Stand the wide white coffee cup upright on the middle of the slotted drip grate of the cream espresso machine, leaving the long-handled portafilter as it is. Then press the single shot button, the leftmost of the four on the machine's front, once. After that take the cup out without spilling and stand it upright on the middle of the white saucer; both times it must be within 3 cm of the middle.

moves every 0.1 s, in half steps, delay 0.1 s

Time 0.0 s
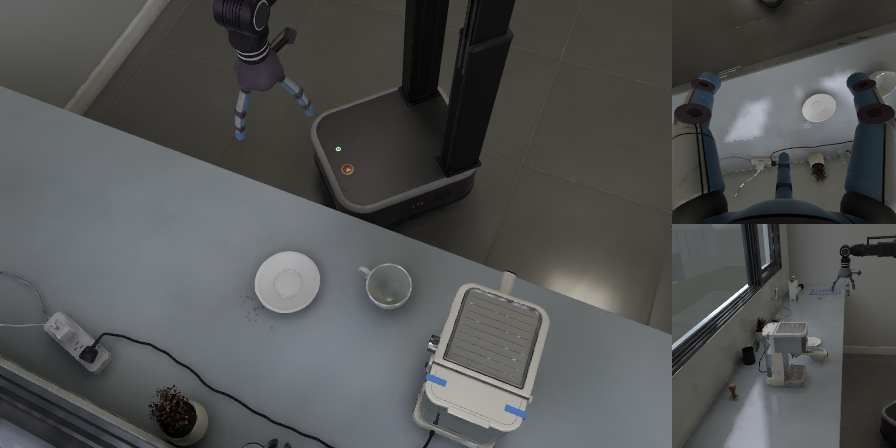C564 R450731430500600500534500406142t500418647i571541647m429541647e461669452

hold
R502500496499500497500t500506500i495497500m505497500
R504500493497502496500t500512500i490494500m510494500
R508500486494504490500t500511500i490494500m510494500
R513498480492506486500t500509499i491495499m509495499
R518496471487506477500t500506500i491495500m509495500
R523492462486508472500t500505500i490495500m510495500
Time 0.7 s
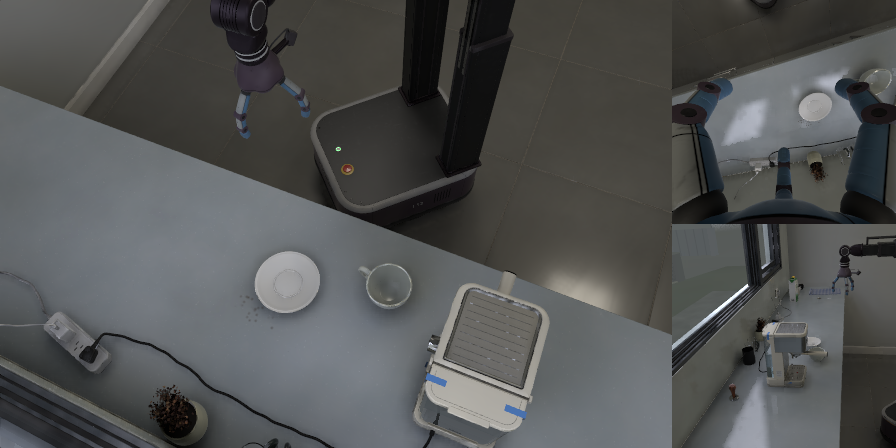C564 R452731427506600497532495405118t500432647i558533647m442533647e459669452

R526486457482510465500t500506500i490494500m510494500
R530480453482512463500t500507500i490494500m510494500
R534474450481512460500t500508500i490494500m510494500
R537468445482512458500t500508500i490494500m510494500
R541462441482512458500t500508500i490494500m510494500
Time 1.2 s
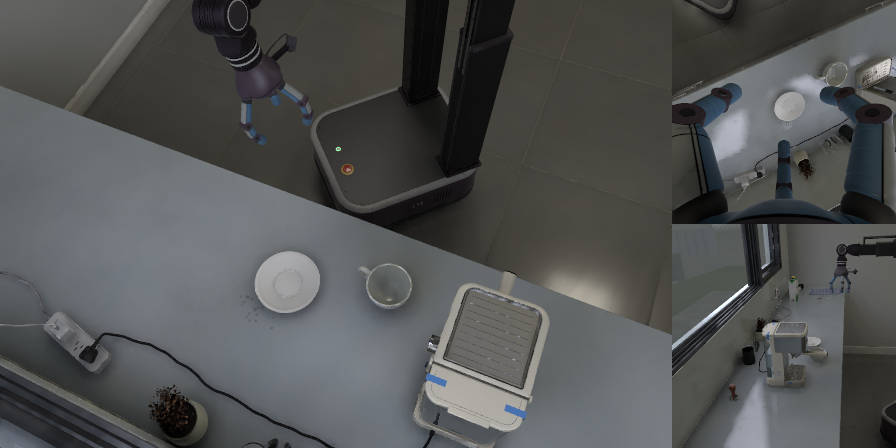C564 R459727417530594483521476405089t500443647i543525647m457525647e452669449

R546458436484514459500t500508500i490494500m510494500
R553454431484514459500t500508500i496497500m505497500
R558450427484516459500t500511500i495497500m505497500
R558444422484516459500t500512500
R556440421484516459500t500503500i495497499m505497499
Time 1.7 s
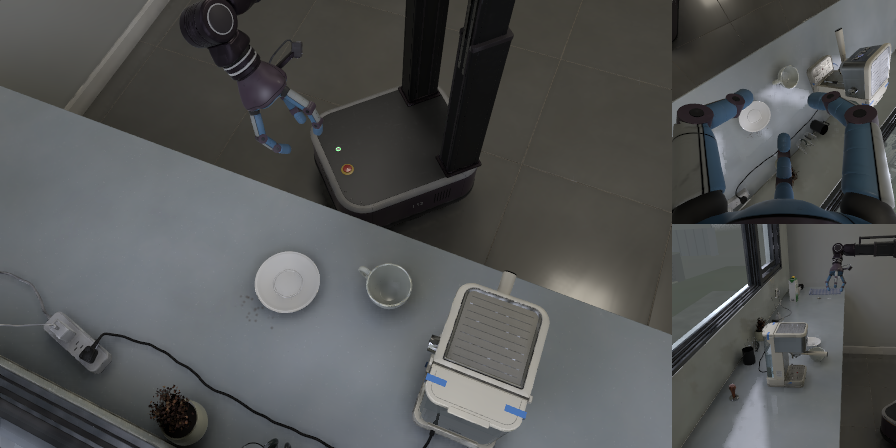C564 R470717402553578468501461408063t500457647i533519647m468519647e450669443

R551436423484516457500t500511497i483491494m516491494
R548432424484516457500t500504500i500501500m500501500
R545430426484514459500t500509498i494497498m506496498
R540428431485512460500t500499501i508504502m492504502
R533434439485510465500t500498501
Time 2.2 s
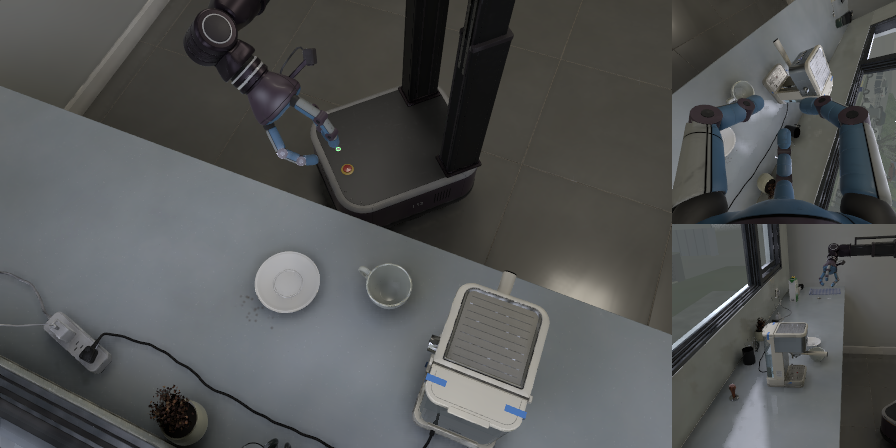C564 R482703385569555453478454414043t500468645i525514645m475514645e450669436

R525442450488510468500i506503502m494504502
R518454462490508476500
R512466474493506483500
R506480485
R504490493498500495500
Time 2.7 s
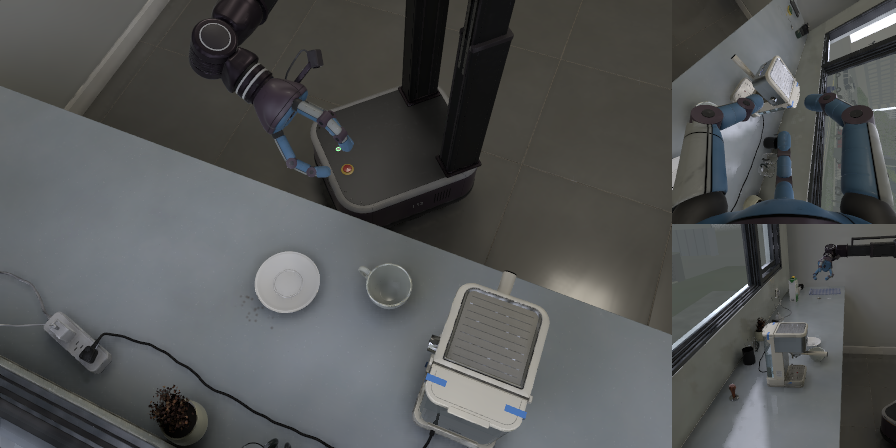C564 R486692376575538445464454419055t500465647i531517647m469518647e451669432

R501496498
hold
hold
hold
R500504500
R500510500e501512503
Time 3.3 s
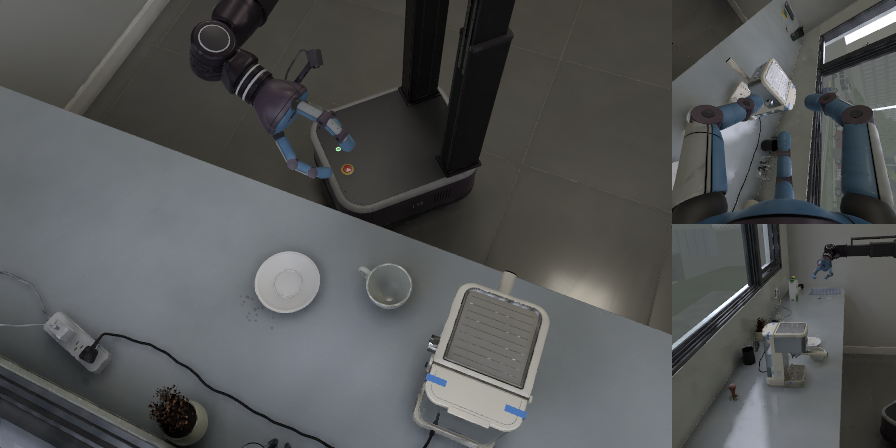C564 R487692375576536445464454419055t500465647i531517647m469518647e451669431

R500520500e501520503
R500530500e501530503
R500540500e501540503
R500548500e501548503
R500556500e502552501
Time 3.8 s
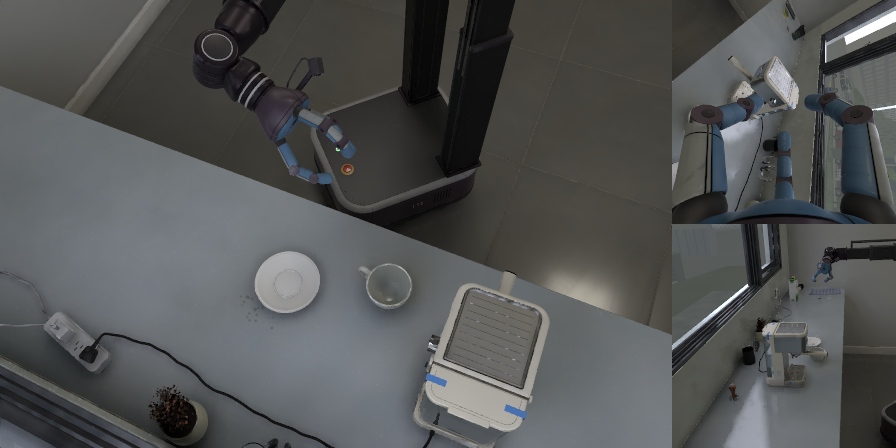C564 R487698375576536446464454419055t500465647i531517647m469518647e451676431

R500564500e502556501
R500568500e504556500
R500566500e502556501
R499564502e502556501
R499564502e502556501
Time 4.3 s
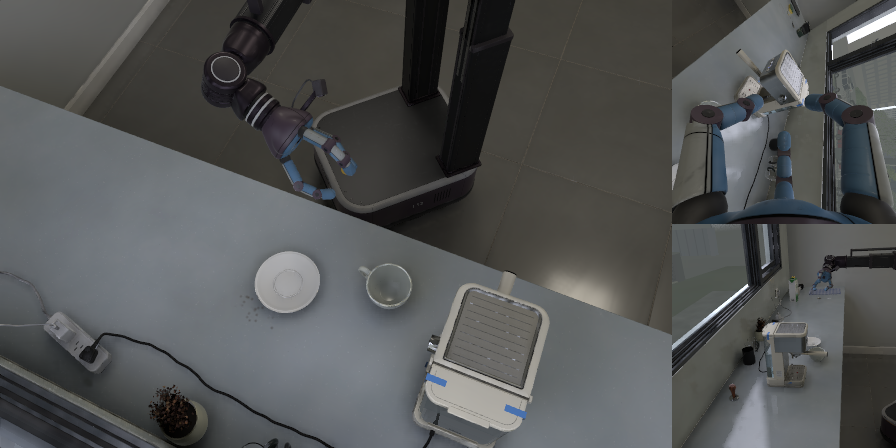C564 R487711375575538446464454419055t500465647i531517647m469518647e451688431

R499562502e501556503
R500564500e502556501
R500564500e502556501
R500564500e502556501
R500564500e502556501
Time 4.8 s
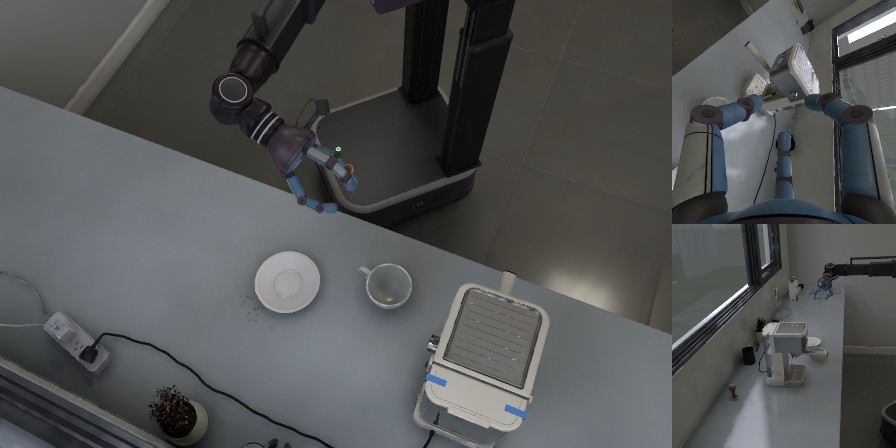C564 R487724375575538446465454419055t500465647i531517647m469518647e451701431

R500560500e502556501
R500560500e502556501
R500560500e501556503
R500562500e502556501
R500564500e502556501
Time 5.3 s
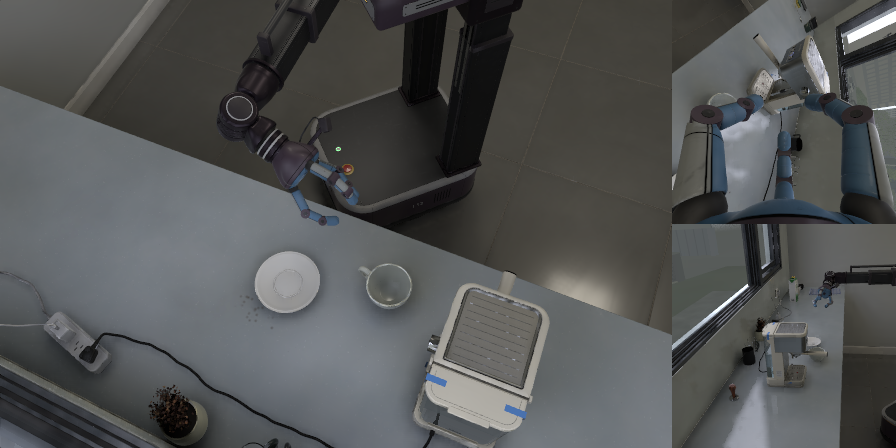C564 R487736375575538446464454419055t500465647i531517647m469518647e451713431

R500564500e502556501
R499562502e502556501
R499562502e501556503
R499560502e501556503
R500564500e502556501
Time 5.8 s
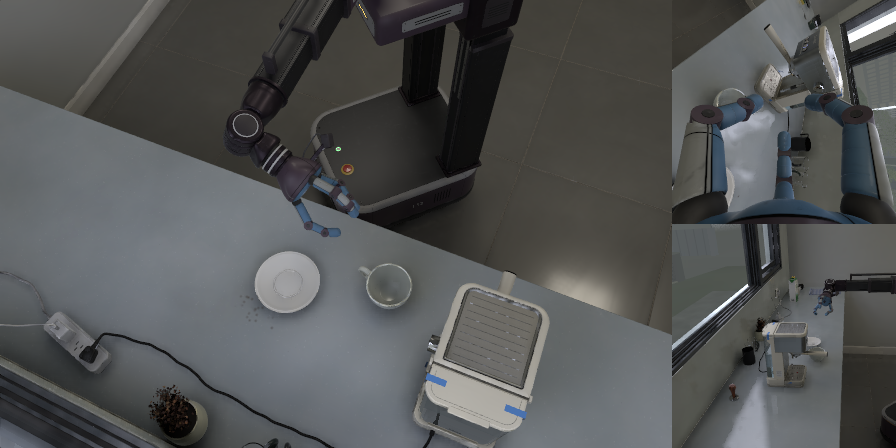C564 R487749375575538446464454419055t500465647i531517647m469518647e451726431

R500562500e502556501
R500562500e502556501
R500562500e502556501
R500562500e502556501
R500564500e502556501
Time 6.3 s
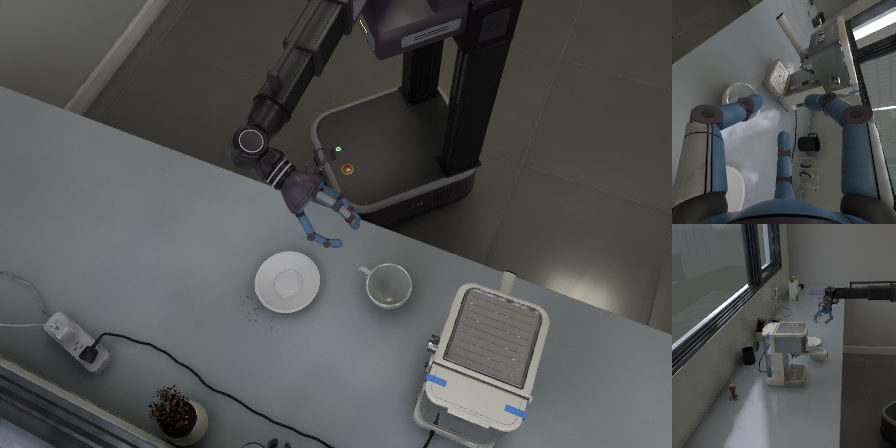C564 R487761375575538446465454419055t500465647i531517647m469518647e451738431

R500562500e502556501
R500562500e502556501
R500558500e499556502
R500554500e499556502
R500546500e498554504
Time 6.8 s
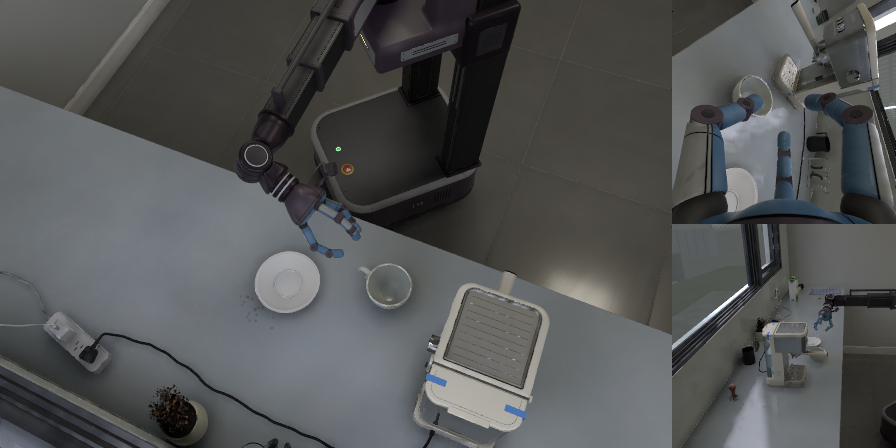C564 R487774375575537446464454419055t500465647i531517647m469518647e451751431

R500538500e498542504
R500526500e499528502
R499514502e501516503
hold
hold
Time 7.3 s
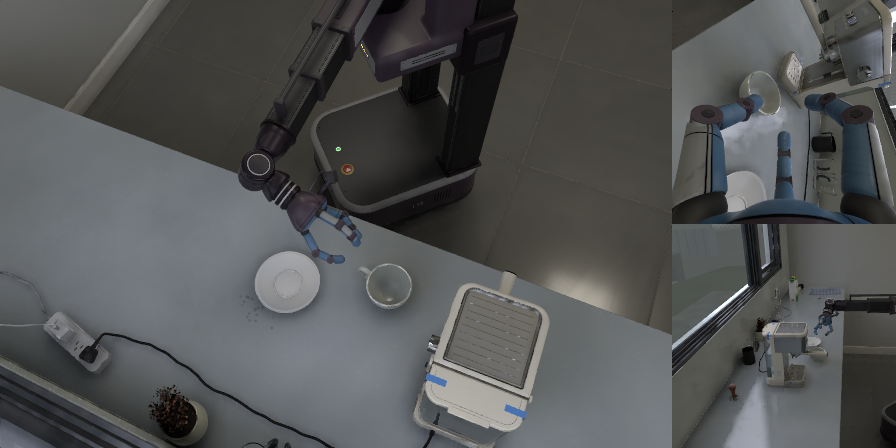C564 R487779375576536445464454419055t500465647i531517647m469518647e451757432

R500500500
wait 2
R500504500
R500516500e502516501
R500534500e502534501
R500552500e502548501
R500564500e503556499
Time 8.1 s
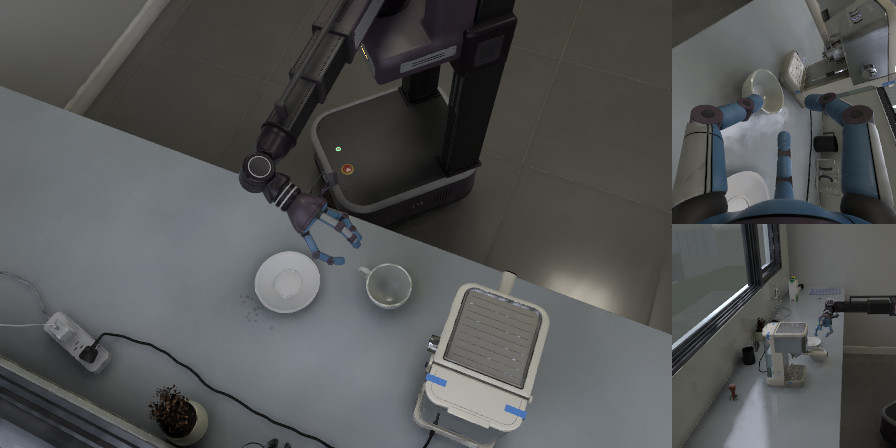C564 R487784375575537446464454419055t500465647i531517647m469518647e451761431

R500570500e503558499
R500566500e503556499
R500556500e499556502
R500538500e498546504
hold
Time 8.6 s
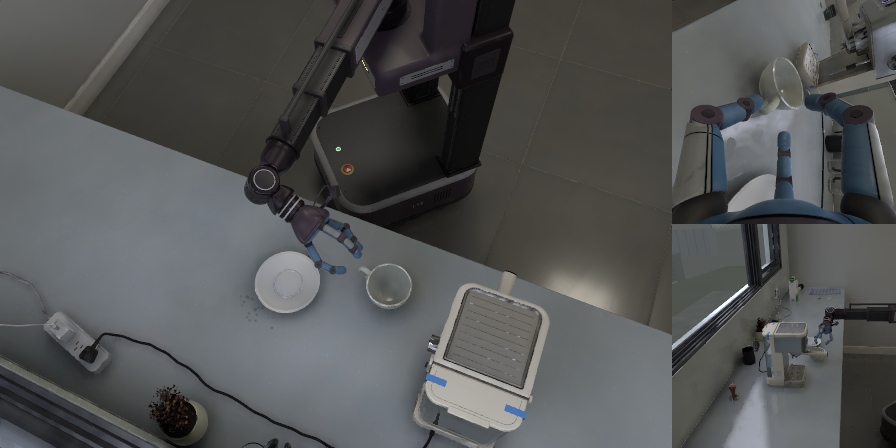C564 R487796375575537446464454419055t500465647i531517647m469518647e451774431

hold
hold
R505504496501500503500
R509510491503500504500
R520516484505500507500
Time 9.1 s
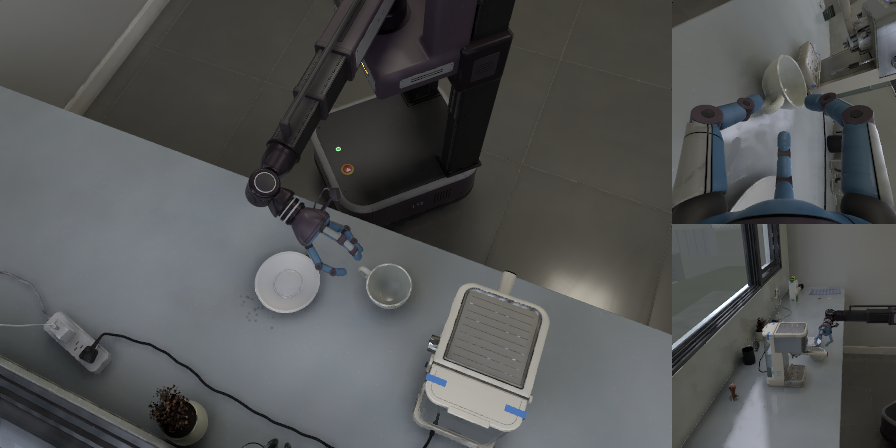C564 R487797375575537446464454419055t500465647i531517647m469518647e452774431

R528522479507500508500
R535526473508500511500
R538526473508500511500t500503500i497499500m503498500
R535522473506500510500t500509500i492496500m507496500
R528518479505502507500t500502499i498499499m502499499
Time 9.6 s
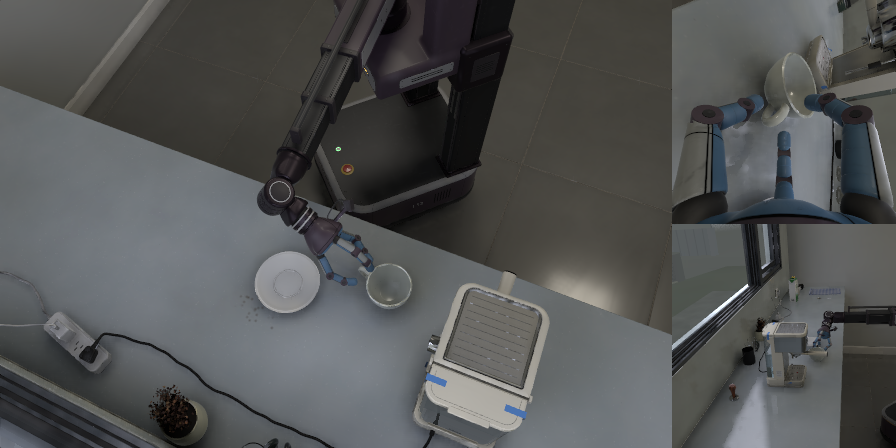C564 R494802370572545448468456416049t500468647i528516647m472516647e459774425

R519512485t500505499i493496498m507496498
R514508492503500504500t500504500i497498500m503498500
Rt500504501
Rt500504501i498498501m502499501
Rt500502499i498499499m502499499
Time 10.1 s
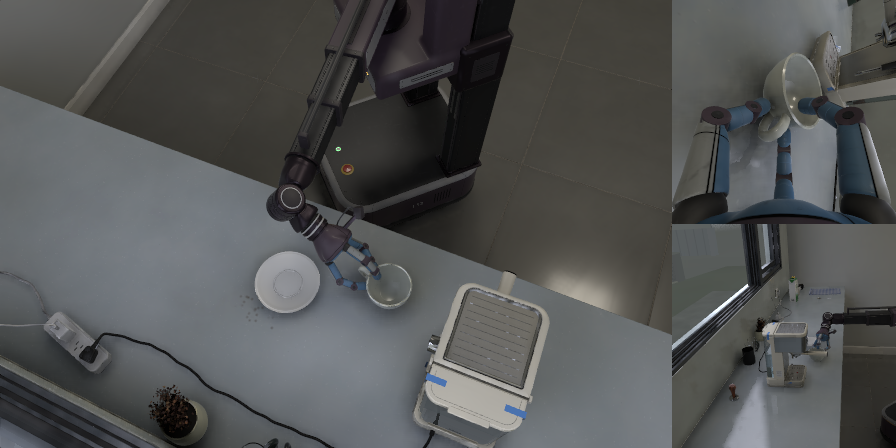C564 R497804367571548449469456416037t500474647i523513647m477513647e462774423

Rt500505498i493496498m507496498
Rt500505500i496498500m504498500
Rt500503501
Rt500503501i498499501m498501501
Rt500504500i497498500
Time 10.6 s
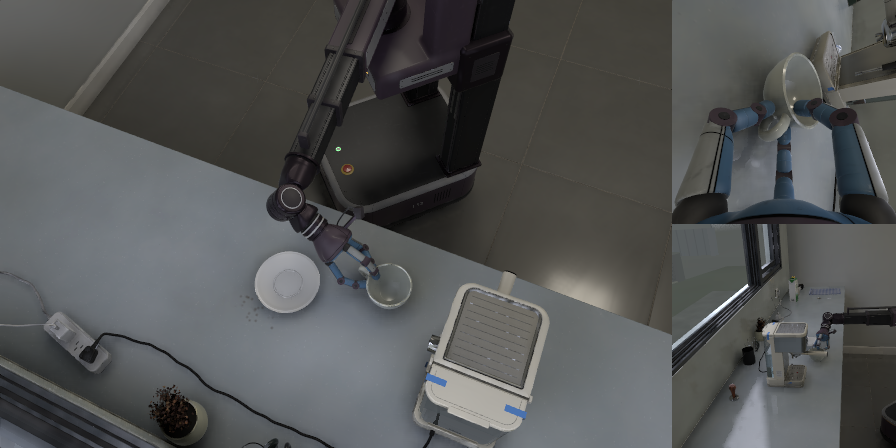C564 R497804367571548449469456416026t500480647i518510646m481511646e462774423

Rt500503500i496498500
Rt500499500i496498500
Ri496498500
Ri496498500
Ri496497500
Rt500504499i497498498m504498499
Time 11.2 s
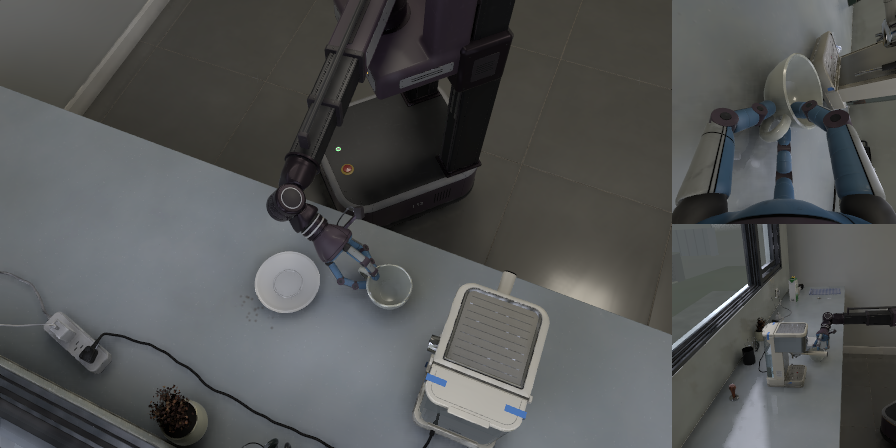C564 R497804367571548449469456416024t500480647i513508647m479512646e462774423

Ri497498497
Rt500505499i497498498m504497499
Rt500503499i496498498
Rt500503499i495497498m504497499
Rt500504498m504497498
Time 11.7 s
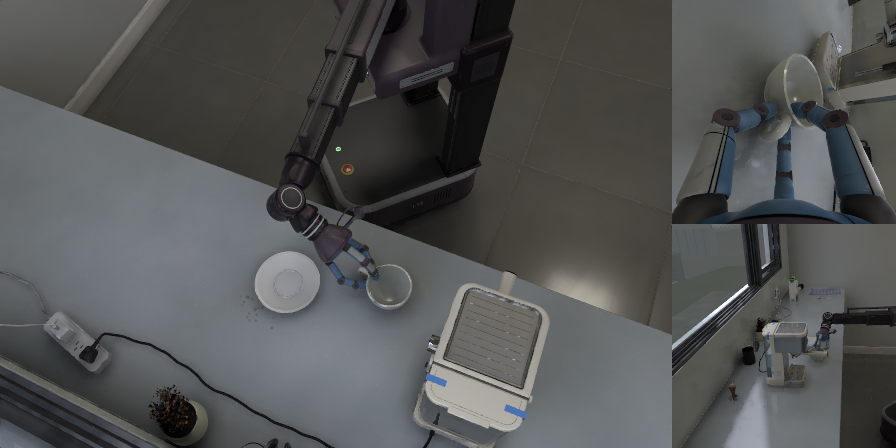C564 R497804367571549449469456416021t500482647i513507646m481511646e462774423

hold
hold
R501494498
R501480498i495497497e500482500
R500462500m504498498e500464500
R499444502i494497497m505498498e499450502
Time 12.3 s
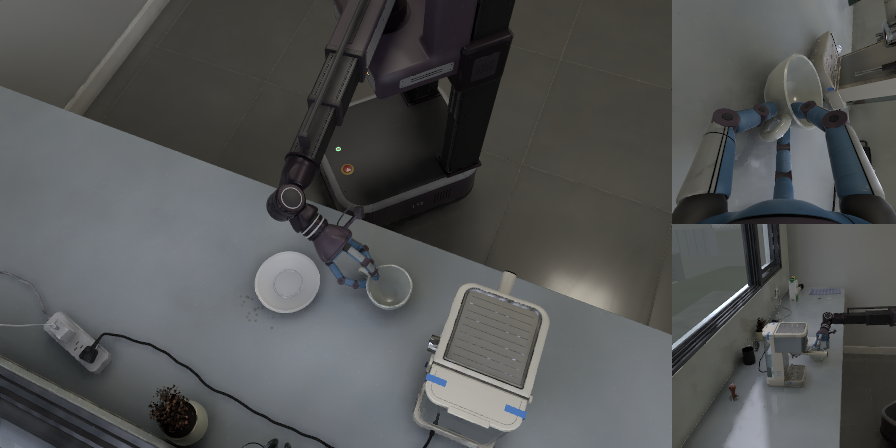C564 R497803367571549449469456416020t500483646i513507647m481510646e462772422

R499436502t500504498i494496496m506498498e498444504
R500438500t500505498i493496496e499442502
R500452500m506498498e500454500
hold
hold
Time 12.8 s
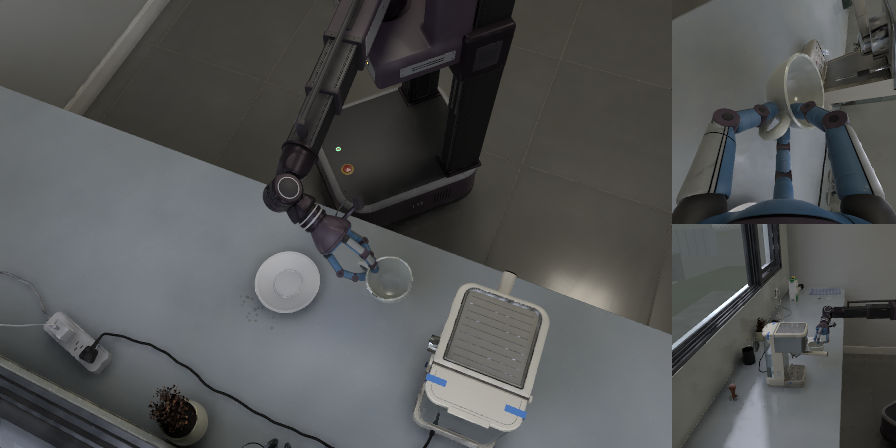C564 R497792367571549449469456416018t500484646i512507646m482509646e462761422

hold
hold
hold
R507498495498502499500
R517500489
R535500478500506500500
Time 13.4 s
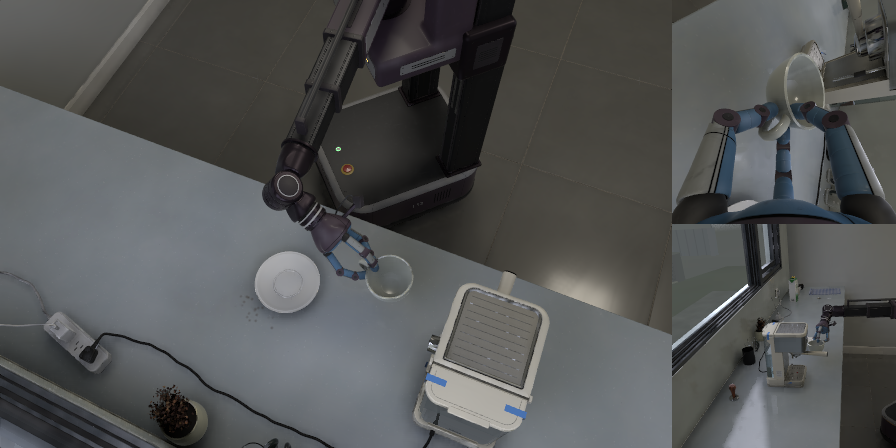C564 R498791367570549448468456416018t500484646i512507646m482509646e463761422

R549500469500508500500
R567498457500512500500
R583498447500516500500
R594498440500518500500
R600498434498518499500
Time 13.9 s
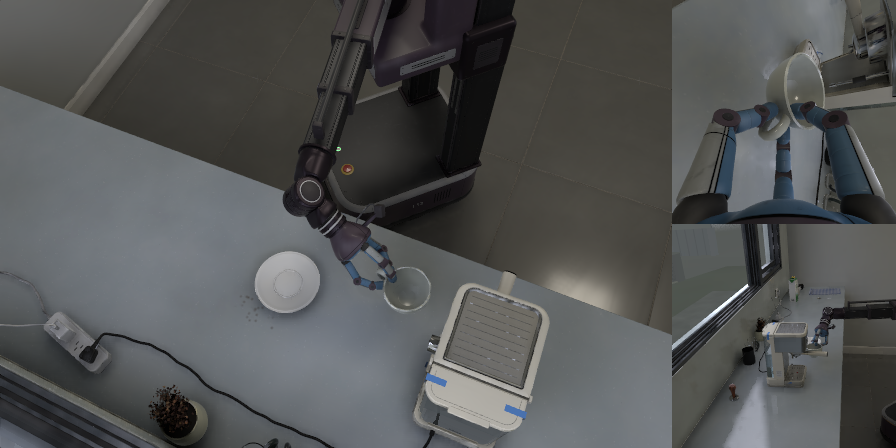C564 R510792358566549443462456418018t500484646i512507646m482509646e478761417

R603496433498518499500
R601498432498518499500
R594498435499518497500
R582498438498516499500
R564498441498512499500
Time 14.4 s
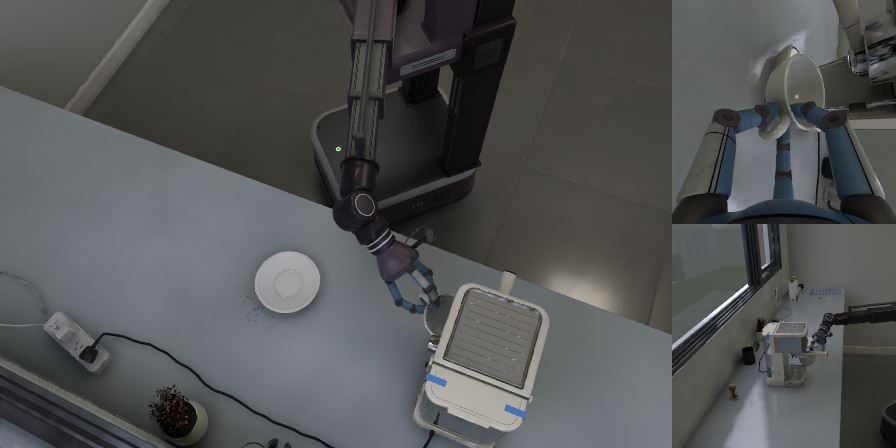C564 R531792344558549435452456424018t500484646i512507646m482509646e499762408

R549496443500510500500
R532498449
R520500454
R508504464502500501500
R505506471502500501500
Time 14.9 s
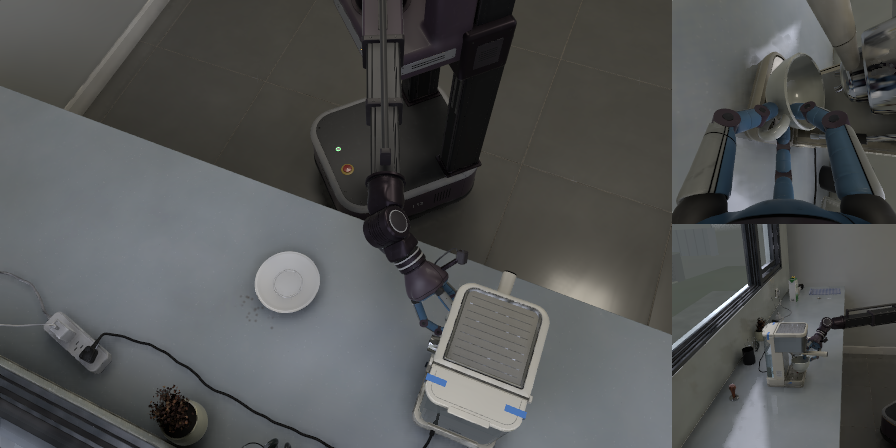C564 R540792332554549432447457427018t500484646i512507646m482509646e507762398

R502506480503500504500
R501504489503500504500
R500504496503500504500
R498504499504500502500
hold
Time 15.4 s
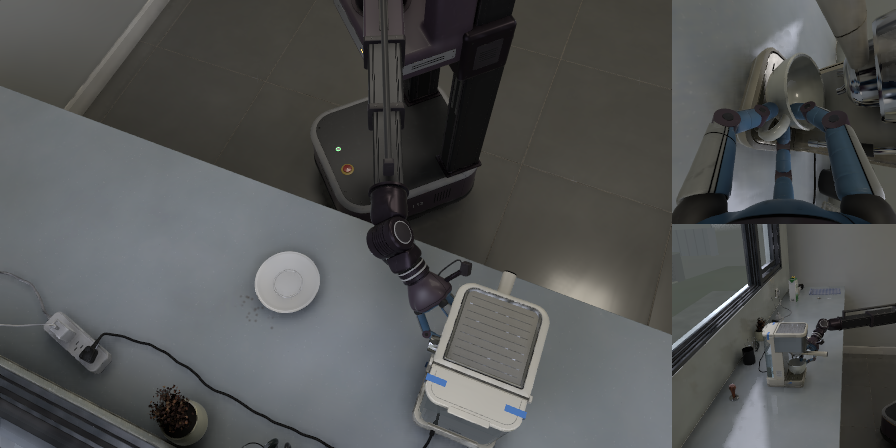C564 R540794328553552433448457426018t500484646i512507646m482509645e508762395

hold
hold
hold
Rt500503499i495496497
Rt500498500i501500499m500500499
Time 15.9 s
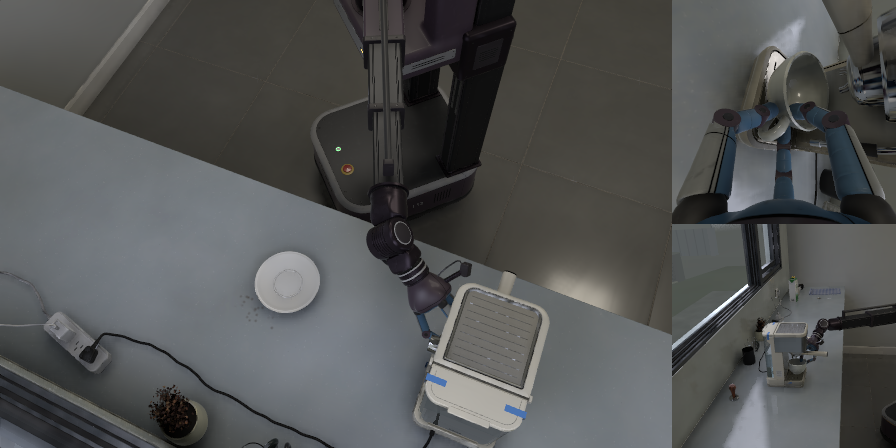C564 R540794329553552433449457426017t500484646i511507646m482510645e508762395

Rt500488501i511506501m493505501
Rt500482501i518510501m487508501
Rt500484501i517510501
Ri512507500m492505501
Ri505503500
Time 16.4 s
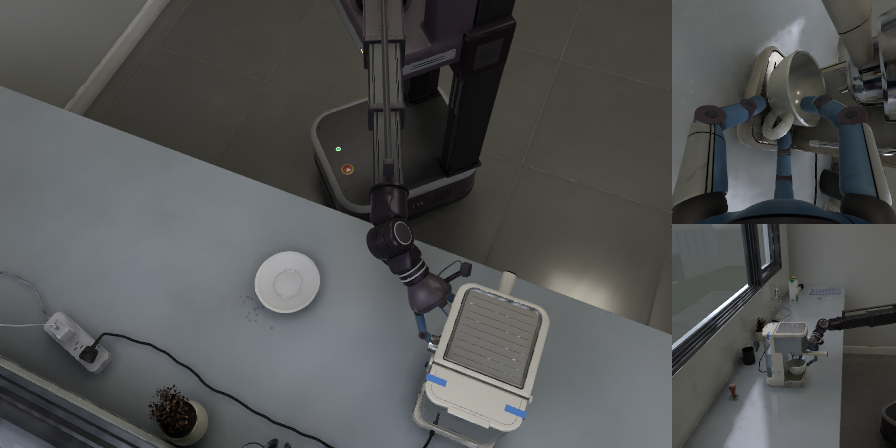C564 R540794328553552433448457426052t500466647i529517647m471517646e508762395

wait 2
R498498504
R493496508500500500500
R487492516498500499500
R480490523495500497500
R472486535494500494500
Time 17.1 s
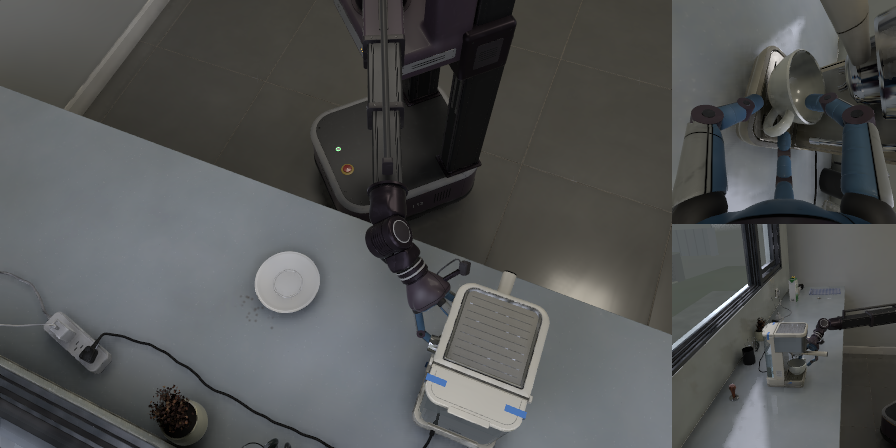C564 R539793330553552433448457426055t500465647i531518647m469518647e506761397

R464482544492500493500
R463480548492500493500
R464480544492500493500
R472484535494500494500
R479488525496500495500
